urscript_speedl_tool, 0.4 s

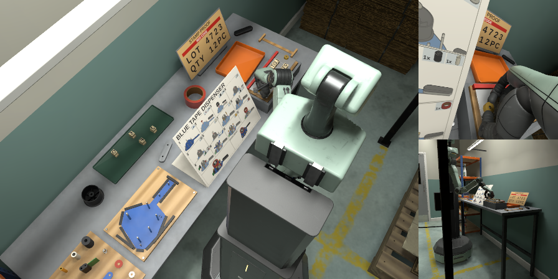R 202 1358 1028, 0 100 0, -26 0 97, 6, tips 21 38 128, 24 74 130, 8 52 81, -13 48 73. Base. Camera 2296, -2 87 50, 100 2 0

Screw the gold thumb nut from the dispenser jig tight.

speedl(in_tool([0.001, 0.004, 0.000, 0.00, 0.01, -1.19]), a=5)
rq_move(233)
set_thumb([0.003, -0.010, 0.003])
set_index([0.000, 0.006, 0.001])
set_middle([0.000, 0.000, 0.000])
set_ring([0.000, 0.000, 0.000])
set_base([0.000, 0.000, 0.000])
